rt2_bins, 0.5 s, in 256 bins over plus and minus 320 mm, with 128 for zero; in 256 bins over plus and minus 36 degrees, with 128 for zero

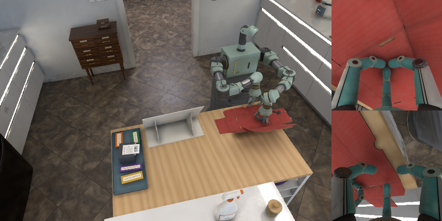R 407 -29 24, 22 -2 -97, -44 89 -12, 49, tips 0 -33 134, 28 17 134, -28 17 134. L 563 -34 1, 1 -1 -100, 100 -6 1, 9, tips 0 13 132, 11 -6 132, -10 -6 132. Base. Camera 1558 -893 1370, -69 9 -72, 21 97 -8

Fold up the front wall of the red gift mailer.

0 129 128 125 128 128 128 167 128 128 128 128 128 128 128 128 128 128 128 128 128 128 128 194 128 128 128 128 128 128 127 128 128 128 128 128
